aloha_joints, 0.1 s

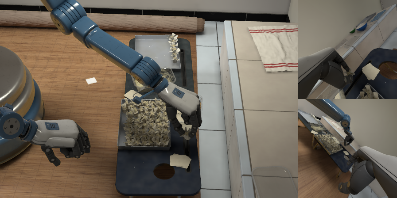R joints 87 32 -132 88 -121 -2 -152, 747 -68 382, 10 18 -98, 49 85 21, 53, tips 21 15 177, 21 118 178, 9 62 106, -14 57 94, -30 55 85. L joints 29 12 -14 63 -8 -46 34, 928 329 298, 20 6 -98, -94 -28 -21, 4, tips 21 -48 176, 23 -84 178, 9 -62 102, -14 -58 90, -30 -56 81. Torso joints 36. Camera 1617 -743 1525, -48 59 -64, 77 63 1
[0.510, 0.208, -0.249, 1.097, -0.137, -0.795, 0.591, 0.03, 0.021, -0.048, 0.176, 0.023, -0.084, 0.178, 0.009, -0.062, 0.102, -0.014, -0.058, 0.090, -0.030, -0.056, 0.081, 1.527, 0.551, -2.299, 1.542, -2.107, -0.041, -2.652, 0.39, 0.021, 0.015, 0.177, 0.021, 0.118, 0.178, 0.009, 0.062, 0.106, -0.014, 0.057, 0.094, -0.030, 0.055, 0.085, 0.036]

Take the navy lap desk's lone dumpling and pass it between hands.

[0.507, 0.207, -0.253, 1.109, -0.132, -0.802, 0.584, 0.01, 0.021, -0.049, 0.176, 0.023, -0.082, 0.178, 0.009, -0.062, 0.102, -0.014, -0.058, 0.090, -0.030, -0.056, 0.082, 1.526, 0.551, -2.298, 1.542, -2.107, -0.041, -2.653, 0.39, 0.021, 0.015, 0.177, 0.021, 0.117, 0.178, 0.009, 0.062, 0.106, -0.014, 0.058, 0.093, -0.030, 0.055, 0.085, 0.036]
